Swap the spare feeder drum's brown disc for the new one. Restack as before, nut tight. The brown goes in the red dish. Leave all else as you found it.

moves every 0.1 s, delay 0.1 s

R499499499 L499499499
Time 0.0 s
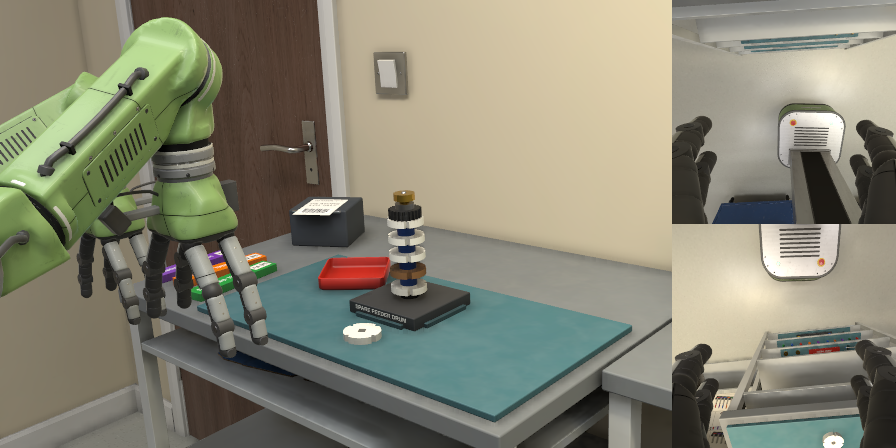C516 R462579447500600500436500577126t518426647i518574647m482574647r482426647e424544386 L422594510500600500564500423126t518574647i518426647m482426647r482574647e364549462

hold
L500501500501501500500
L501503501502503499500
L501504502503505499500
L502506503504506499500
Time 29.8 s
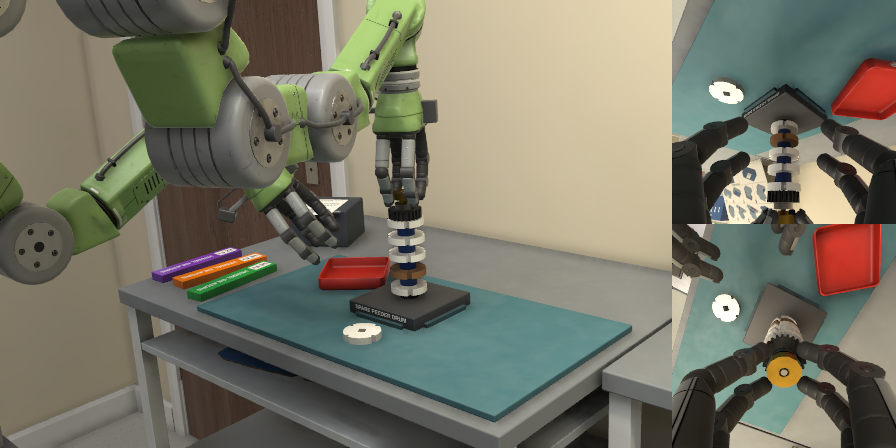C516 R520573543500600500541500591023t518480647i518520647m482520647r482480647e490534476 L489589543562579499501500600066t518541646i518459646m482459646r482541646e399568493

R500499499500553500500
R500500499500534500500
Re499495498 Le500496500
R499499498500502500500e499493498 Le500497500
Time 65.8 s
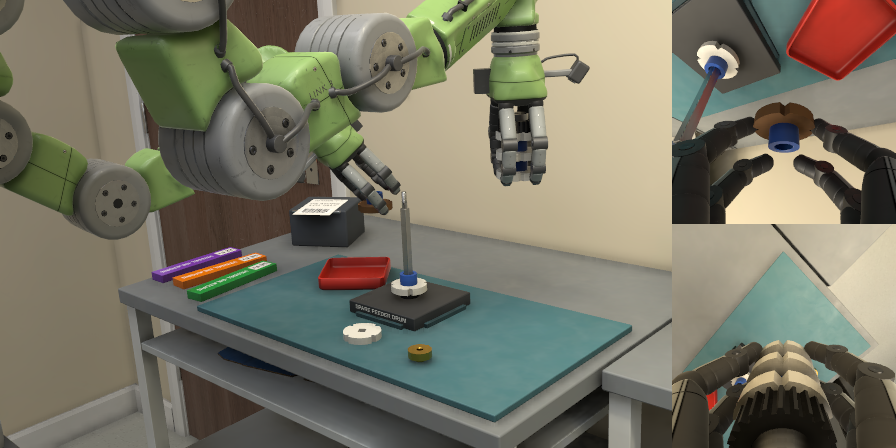C516 R556562516500600500499500400037t519474646i518526646m482525646r482474646e504519461 L512581567557579521465500594047t519531647i518468647m482483643r482517643e420560510

Ri502476491m502478492r502523492 L484534529501484500500
Ri502476491m502478492r502523492 L486530526501485499500
Ri502476491m502478492r502523492 L488524520501488499500
Ri502476491m502478492r502523492 L491517514501492500500
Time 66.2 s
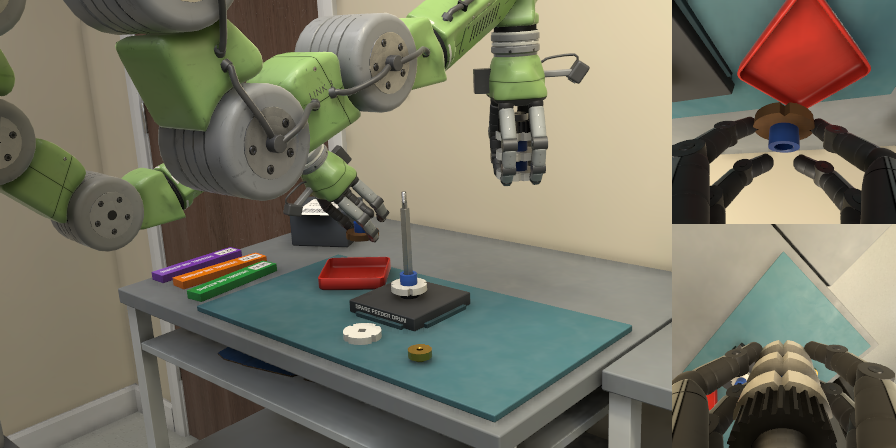C516 R556562516500600500499500400037t519474646i518526646m482525646r482474646e504519461 L505596581551579534445500583047t519531647i518468647m482483643r482517643e417564509

Ri502476491m502478492r502523492 L494510508501495500500
Ri502476491m502478492r502523492
Ri502476491m502478492r502523492 L499500499500499500500
Ri502476491m502478492r502523492
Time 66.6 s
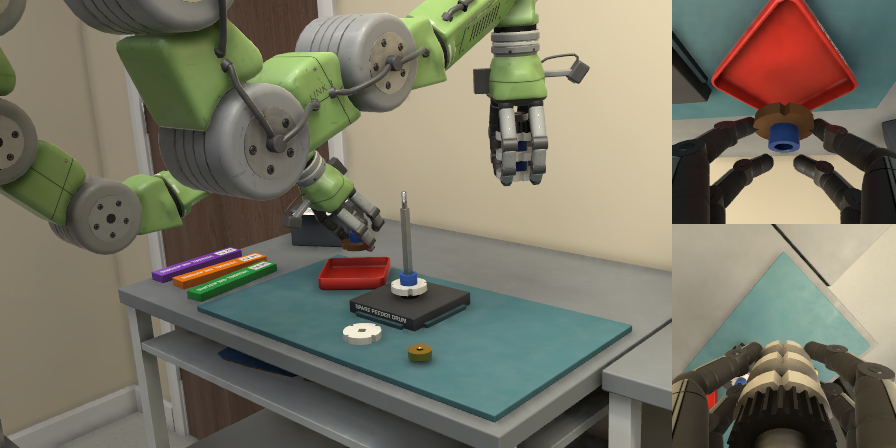C516 R556562516500600500499500400037t519474646i518526646m482525646r482474646e504519461 L504599583550579536441500581047t519531647i518468647m482483643r482517643e417565509

Ri502476491m502478492r502523492 L499499499
Rt499517494i502476491m502478492r502523492
Ri502476491m502478492r502523492
Ri502476492m502478492r502523492
Ri502476492m502478492r502523492 L498499499
Ri502476491m502478492r502523492
Ri502476491m502478492r502523492
Ri502476491m502478492r502523492
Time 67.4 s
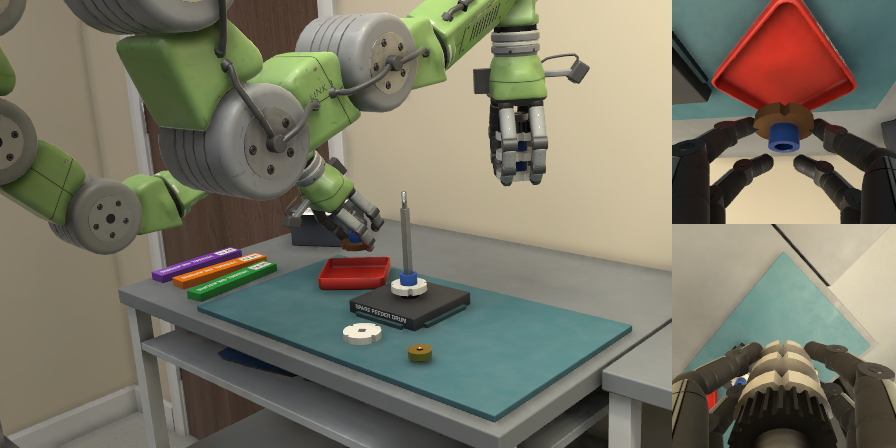C516 R556562516500600500499500400036t519474646i518526646m482526646r482474646e504519461 L504599583550579536441500581047t519531647i518468647m482483643r482517643e417564509

Ri502476492m502478492r502523492 L500500499500501500500
Ri502476492m502478492r502523492 L500504499500504500500
Ri502476491m502478492r502523492 L500509499500506500500
Ri502476491m502478492r502523492 L500516499500505500500
Ri502476492m502478492r502523492 L500519499
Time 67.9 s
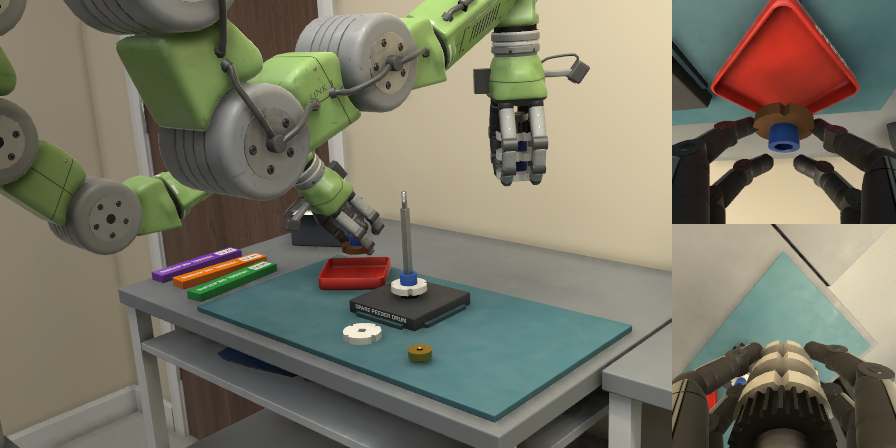C516 R556562516500600500499500400036t519474646i518526646m482526646r482474646e504519461 L504601583551579534445500583047t519531647i518468647m482483643r482517643e416565510

Ri502476492m502478492r502523492 L499520499
Ri502476491m502478492r502523492 L499516499
Ri502476491m502478492r502523492 L499512499
Ri502476492m502478492r502523492 L499507499
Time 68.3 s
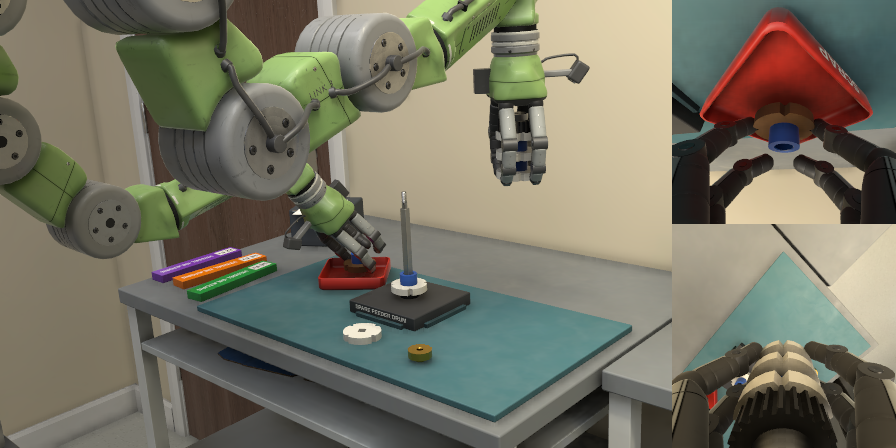C516 R556562516500600500499500400036t519474646i518526646m482526646r482474646e504519461 L504610583552579533446500584047t519531647i518468647m482483643r482517643e416566509

Ri502476492m502478492r502523492 L499504499
Ri502476492m502478492r502523492
Ri502476491m502478492r502523492
Ri502476491m502478492r502523492
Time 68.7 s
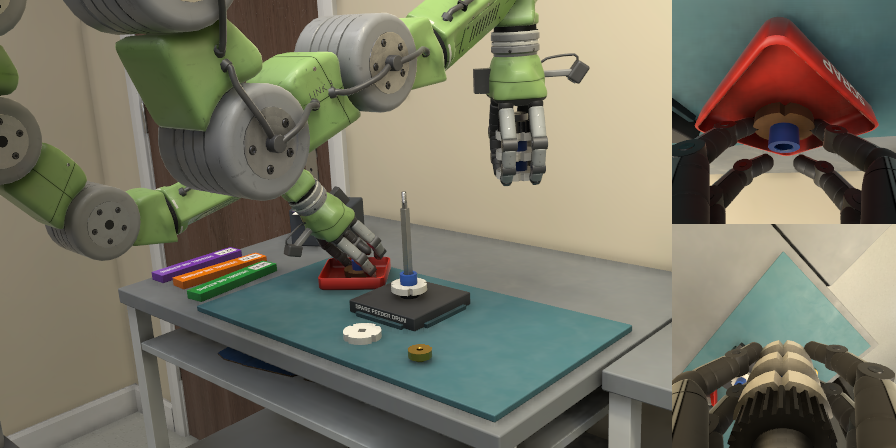C516 R555562516500600500499500400036t519474646i518526646m482526646r482474646e504519461 L504611583552579533446500584047t519531647i518468647m482483643r482517643e416566509

Ri502476492m502478492r502523492 Lt500492498i500512497
Ri502476492m502478492r502523492 Lt500497499i500504499
Ri502476492m502478492r502523492 Lt500501500i500499500m500499500r500501500
Ri502476491m502478492r502523492 Lt500501500m500498500r500502500
Ri502476491m502478492r502523492 Lt500501500i500498500m500497500r500503500
Ri502476492m502478492r502523492 Lt500502500i500497500m500497500r500503500
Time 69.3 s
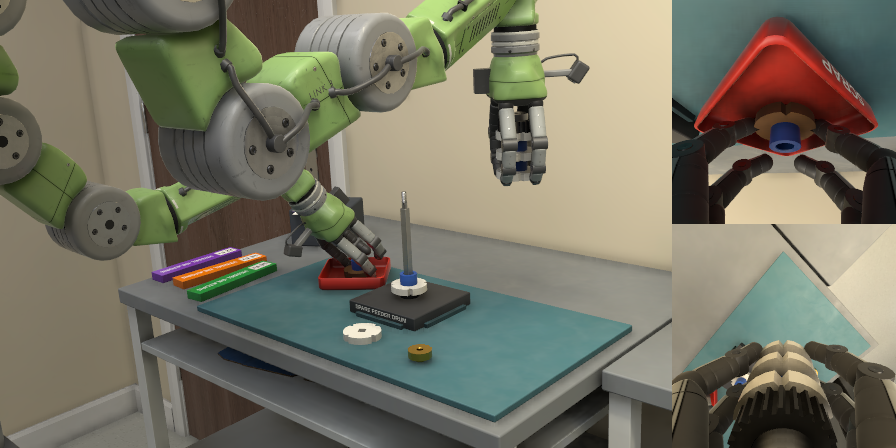C516 R555562516500600500499500400036t519474646i518526646m482526646r482474646e504519461 L504611583552579533446500584050t519533647i518467646m482482643r482518643e416566509

Ri502476492m502478492r502523492 Lt500504500i500495500m500496500r500504500
Ri502476492m502478492r502523492 Li500494501
Ri502476491m502478492r502523492 L499499499t500503500i500494501
Ri502476491m502478492r502523492 L499494498i500494501
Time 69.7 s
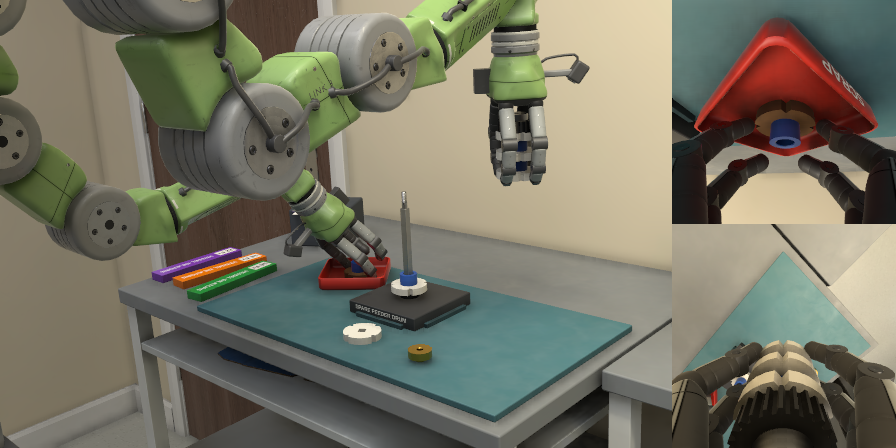C516 R555562516500600500499500400036t519474646i518526646m482526646r482474646e504519461 L504611583552579533446500584056t519537647i518465646m482478643r482522643e416566509

Ri503476492m502478492r502523492 L499490498t500498500
Ri503476492m503478492r503523492 L500491499t500497500i500501500m500494502r500506502
Ri503476492m503478492r503523492 Li500504500m500491503r500509503
Ri503476492m503478493r503523492 L500498499i500505500m500491503r500509503
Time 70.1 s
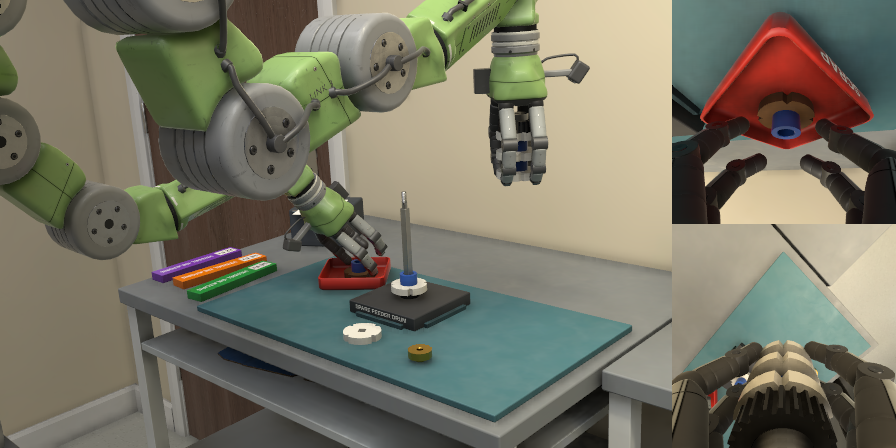C516 R556562516500600500499500400036t519474646i518526646m482526646r482474646e504519461 L504608583552579533446500584058t519535647i518462647m482473645r482527645e416566509

Ri503476492m503478493r503523492 Lm500494501r500506501
Ri503476492m503478492r503523492 Lm500496501r500504501
Ri503476492m503478492r503523492 L499499499
Ri503476492m503478492r503523492 Lt500494500i500506499m500506500r500494500
Ri503476492m503478492r503523492 Lt500489500i500511500m500512500r500488500
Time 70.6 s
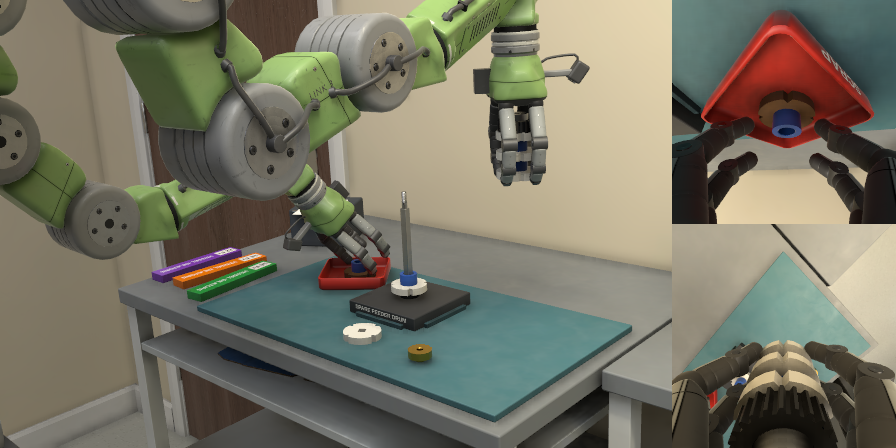C516 R556562516500600500499500400037t519474646i518526646m482526646r482474646e504519461 L504608583552579533446500584054t519535647i518465647m482466647r482534647e416566509

Ri503476492m503478492r503523492 Lt500488500i500512500m500512500r500488500
Ri503476492m503478492r503523492 Lt500488500i500512500m500512500r500488500
Ri503476492m503478492r503523492 Lt500492500i500509500m500504500r500496500
Ri503476492m503478492r503523492 Lt500496499i500507498m500507498r500493498
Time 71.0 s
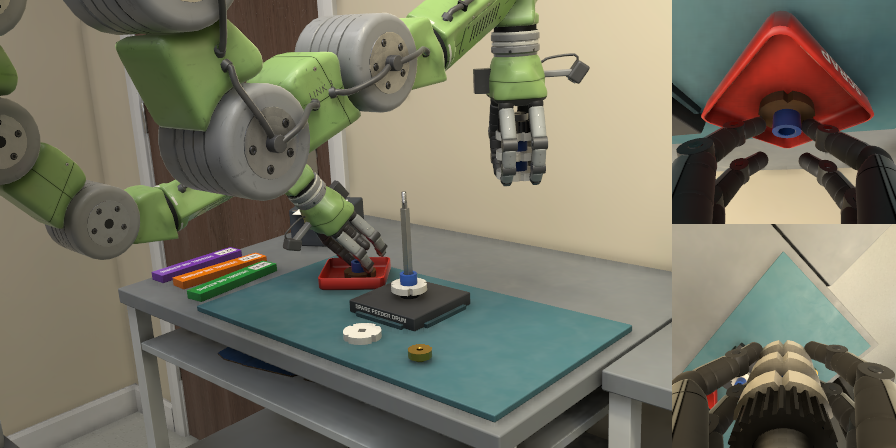C516 R556562516500600500499500400037t519474646i518526646m482526646r482474646e504519461 L504608583552579533446500584029t519522647i518477647m482479647r482521647e416566509

Ri503476492m503478492r503523492 Lt500496498i500508497m500508497r500492497
Ri503476492m503478492r503523492 Lt500495498m500508498r500492498
Ri503476492m503478492r503523492 L499494499i500506498
Ri503476492m503478492r503523492 L499486499
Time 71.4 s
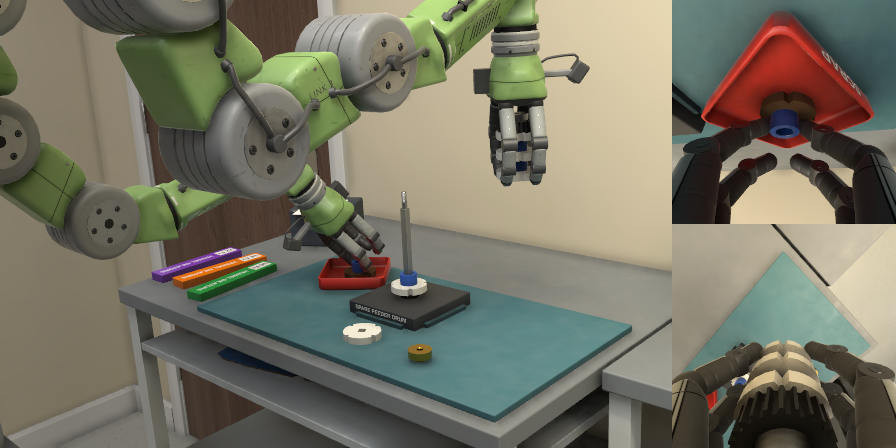C516 R556562516500600500499500400037t519474646i518526646m482526646r482474646e504519461 L504608583552579533446500584021t519519646i518481646m482488645r482512644e416566509

Ri503476492m503478492r503523492 L499480496i500506499
Ri503476492m503478492r503523492 L498479489
Ri503476492m503478492r503523492 L498483477
Ri503476492m503478492r503523492 L497492465
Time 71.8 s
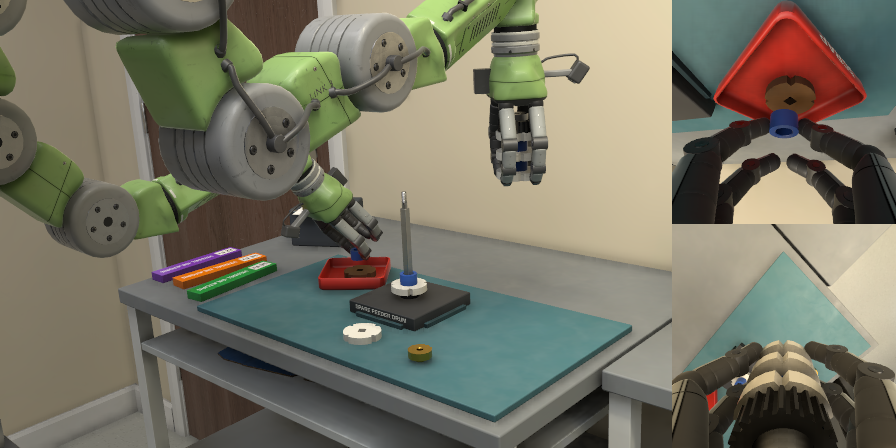C516 R556562516500600500499500400037t519474646i518526646m482526646r482474646e504519461 L504602581552579533446500584022t519518646i518481647m482489644r482511644e415565508

Ri503476492m503478492r503523492 L496498455
Ri503476492m503478492r503523492 L497499450
Ri503476492m503478492r503523492 L496499448500499500500
Ri503476492m503478492r503523492 L496500448
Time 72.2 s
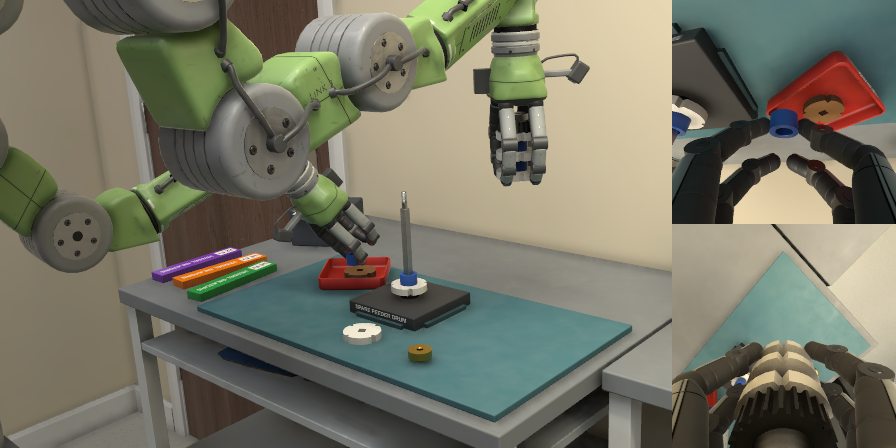C516 R556562516500600500499500400037t519474646i518526646m482526646r482474646e504519461 L502600564552579533446500584021t519518646i518481647m482489644r482511644e408567499

Ri503476492m503478492r503523492 L496501448
Ri503476492m503478492r503523492 L497500448500500500500
Ri503476492m503478492r503523492 L496500448
Ri503476492m503478492r503523492 L496500448e482503492
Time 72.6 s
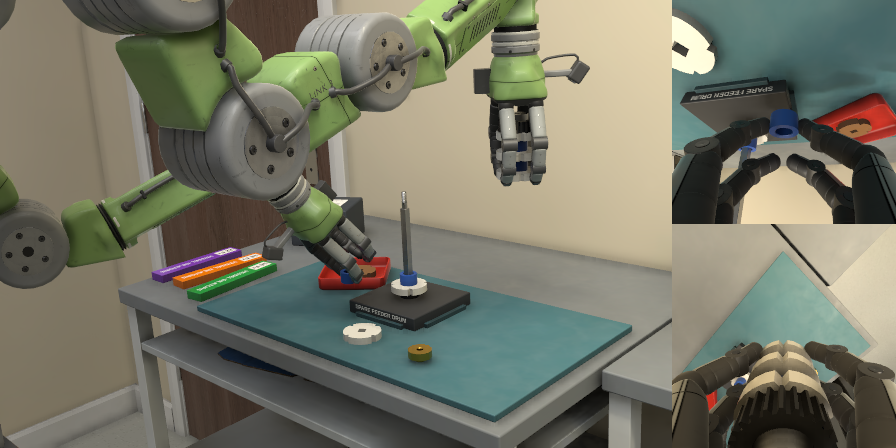C516 R556562516500600500499500400037t519474646i518526646m482526646r482474646e504519461 L500599543551579534445499583021t519518646i518481647m482489644r482511644e399568491

Ri503476492m503478492r503523492 L496500450499499500500
Ri503476492m503478492r503523492 L497500455
Ri503476492m503478492r503523492 L499500466
Ri503476492m503478492r503523492 L501501478
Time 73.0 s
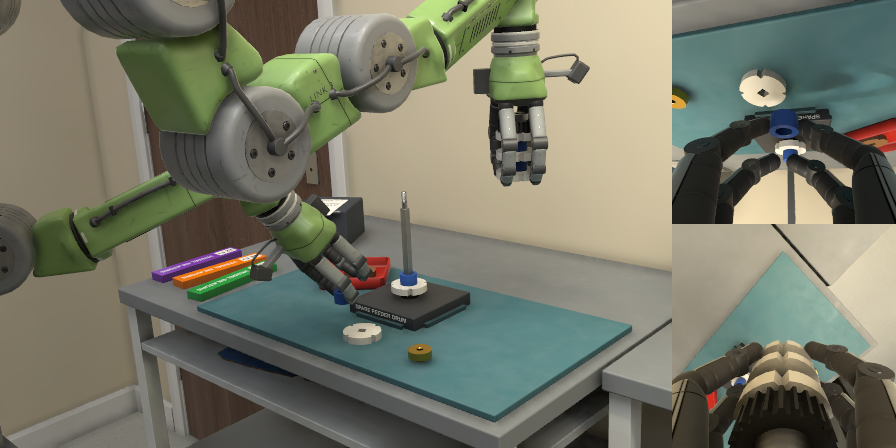C516 R555562516500600500499500400037t519474646i518526646m482526646r482474646e504519461 L498599520551579535444499583021t519518646i518481647m482489644r482511644e391568489

Ri503476492m503478492r503523492 L504503491500500499500
Ri503476492m503478492r503523492 L508504502
Ri503476492m503478492r503523492 L508504507
Ri503476492m503478492r503523492
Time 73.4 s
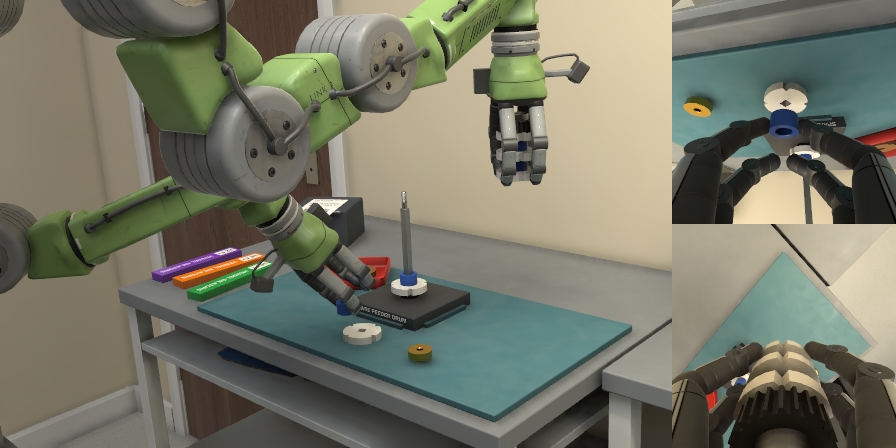C516 R556562516500600500499500400037t519474646i518526646m482526646r482474646e504519461 L500601518551578535444500583021t519518646i518481647m482489644r482511644e393569490

Ri503476492m503478492r503523492
Ri503476492m503478492r503523492
Ri503476492m503478492r503523492
Ri503476492m503478492r503523492 L502500501
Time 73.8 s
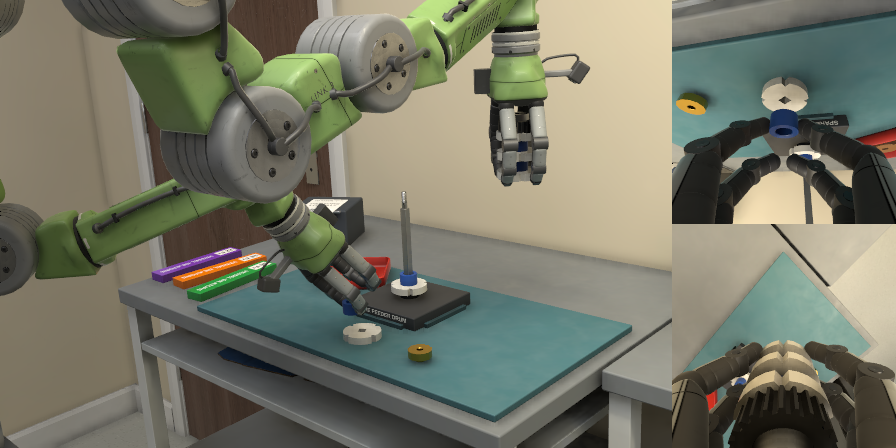C516 R556562516500600500499500400037t519474646i518526646m482526646r482474646e504519461 L501601519551578535444500583021t519518646i518481647m482489644r482511644e393569490

Ri503476492m503478492r503523492 L507501506
Ri503476492m503478492r503523492 L508507507499499501500
Ri503476492m503478492r503523492 L504516504
Ri503476492m503478492r503523492 L500519500500500500500
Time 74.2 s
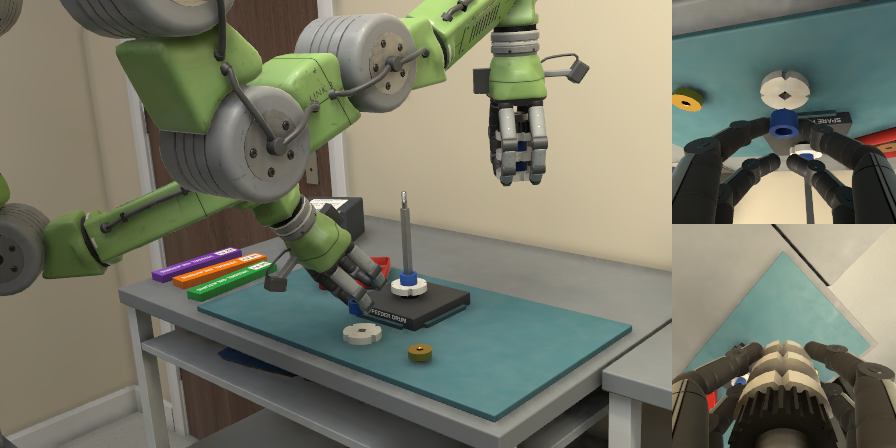C516 R555562516500600500499500400037t519474646i518526646m482526646r482474646e504519461 L503603520551579535443500582021t519518646i518481647m482489644r482511644e396569490

Ri503476492m503478492r503523492 L498515499
Ri503476492m503478492r503523492 L498508499
Ri503476492m503478492r503523492
Ri503476492m503478492r503523492
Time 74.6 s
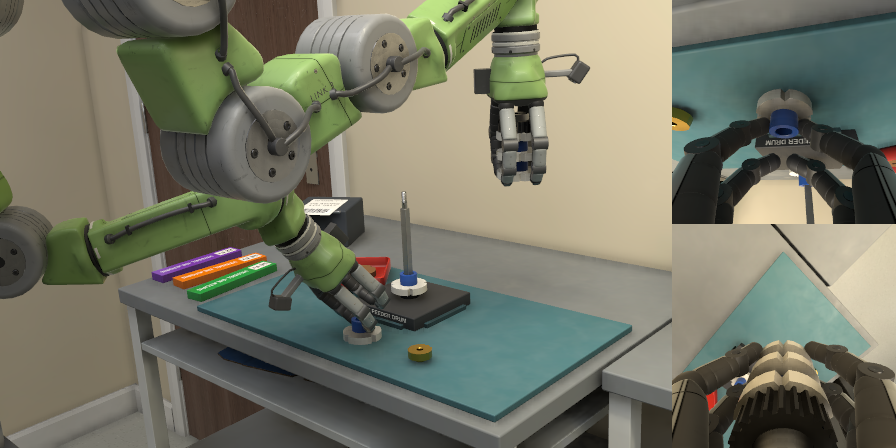C516 R555562516500600500499500400037t519474646i518526646m482526646r482474646e504519461 L503609521551579535443500582021t519518646i518481647m482489644r482511644e395570490

Ri503476492m503478492r503523492
Ri503476492m503478492r503523492
Ri503476492m503478492r503523492
Ri503476492m503478492r503523492 Lt500497499i500505498
Ri503476492m503478492r503523492 Lt500499500i500502500
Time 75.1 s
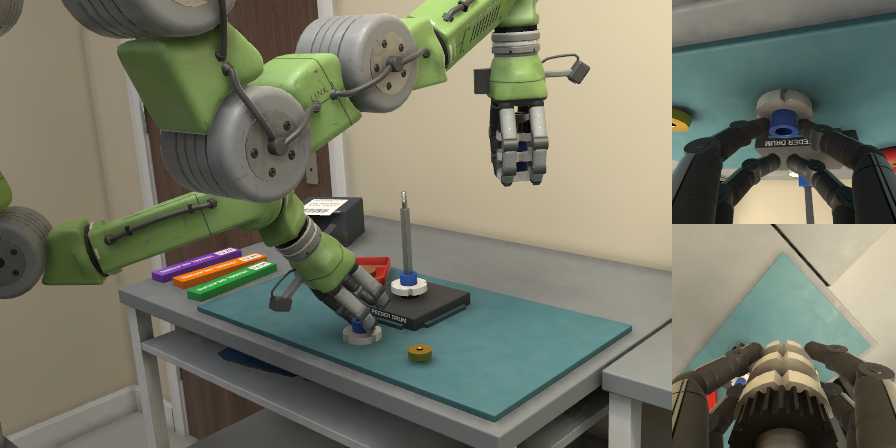C516 R556562516500600500499500400037t519474646i518526646m482526646r482474646e504519461 L503609521551579535443500582022t519518646i518481647m482489644r482511644e395570490

Ri503476492m503478492r503523492 Lt500501500i500499500m500499500r500501500
Ri503476492m503478492r503523492 Lt500501500i500499500m500498500r500502500
Ri503476492m503478492r503523492 Lt500502500i500498500m500497500r500503500
Ri503476492m503478492r503523492 Lt500502500i500497500m500497500r500503500
